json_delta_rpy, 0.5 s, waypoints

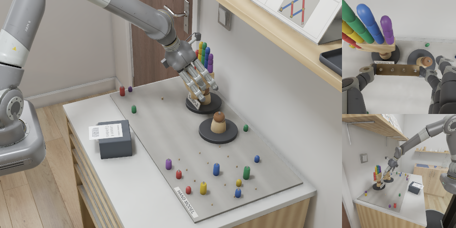R 737 113 186, 50 1 -87, 5 -100 2, 93, tips 0 -61 176, 30 95 177, 0 55 178, -30 105 172. Base. Camera 100 -1262 1127, 30 75 -59, 93 -37 0

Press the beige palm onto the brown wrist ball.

{"arm": {"position": {"x": 37.7, "y": -105.2, "z": 11.2}, "grip": 0.51, "thumb": {"thumb_x": 0.0, "thumb_y": 34.1, "thumb_z": -4.0}, "index": {"index_x": 0.0, "index_y": -0.4, "index_z": 0.2}, "middle": {"middle_x": 0.0, "middle_y": -50.0, "middle_z": -12.0}, "ring": {"ring_x": 0.0, "ring_y": 3.6, "ring_z": -2.4}}, "base": {"forward": 0.1, "left": 0.0, "turn_left": 0.0}}
